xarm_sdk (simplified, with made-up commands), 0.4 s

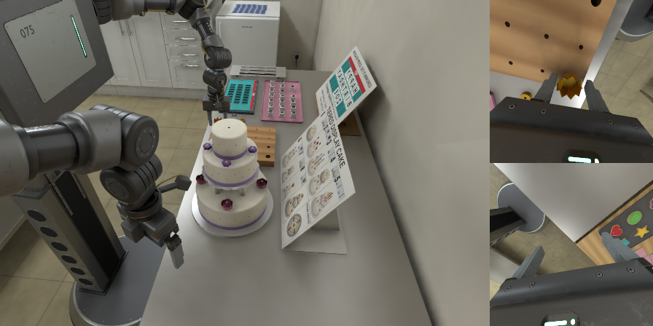R 432 -286 1042, 0 0 -100, 90 -43 0, 110. L 365 457 854, 0 0 -100, -99 -12 0, 53. Base. Camera 670 -595 1579, -13 74 -66, 98 17 0
right.set_servo_cartesian([431.6, -286.1, 1042.3, 180.0, 0.1, 64.8])
right.set_gripper_position(850)
left.set_servo_cartesian([365.2, 456.9, 854.1, 180.0, 0.1, -83.0])
left.set_gripper_position(411)
base.move(0.0, 0.0, 0.0)

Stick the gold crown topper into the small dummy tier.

right.set_servo_cartesian([431.5, -286.3, 1042.3, 180.0, 0.1, 64.8])
left.set_servo_cartesian([364.5, 457.5, 853.9, 180.0, 0.1, -83.0])
left.set_gripper_position(364)
